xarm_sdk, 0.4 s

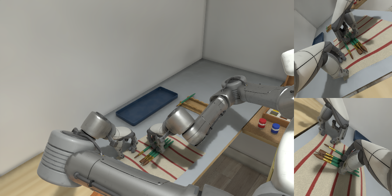R 568 -97 17, 0 0 -100, 99 -16 0, 0, tips 18 41 122, 19 63 124, 7 48 70, -11 45 61. L 655 -8 16, 0 0 -100, 7 100 0, 32, tips 15 -27 134, 26 -75 135, 7 -75 135, -11 -43 71. Base. Camera 91 482 747, 56 -63 -54, -76 -64 -5
right.set_servo_cartesian([568.1, -96.6, 17.4, 179.8, 0.0, 80.6])
right.set_gripper_position(0)
right.move_thumb(18.0, 40.8, 122.4)
right.move_index(18.8, 62.6, 123.8)
right.move_middle(7.2, 47.8, 70.0)
right.move_ring(-10.7, 45.4, 61.5)
left.set_servo_cartesian([654.7, -8.2, 15.9, -180.0, -0.1, 176.1])
left.set_gripper_position(261)
left.move_thumb(14.6, -26.5, 134.1)
left.move_index(25.5, -74.6, 135.2)
left.move_middle(6.6, -74.6, 135.2)
left.move_ring(-11.1, -43.3, 71.4)
base.move(0.0, 0.0, 0.0)

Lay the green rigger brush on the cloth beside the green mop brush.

right.set_servo_cartesian([568.3, -96.6, 17.3, 179.8, 0.0, 80.6])
right.set_gripper_position(58)
right.move_thumb(17.0, 33.7, 122.4)
right.move_index(17.8, 68.3, 123.8)
right.move_middle(7.2, 47.1, 77.8)
right.move_ring(-10.7, 43.3, 69.2)
left.set_servo_cartesian([654.7, -8.0, 14.6, -180.2, -0.1, 176.1])
left.set_gripper_position(258)
left.move_thumb(14.5, -26.7, 134.1)
left.move_index(25.6, -75.0, 135.7)
left.move_middle(6.7, -74.8, 135.5)
left.move_ring(-11.1, -43.3, 71.5)
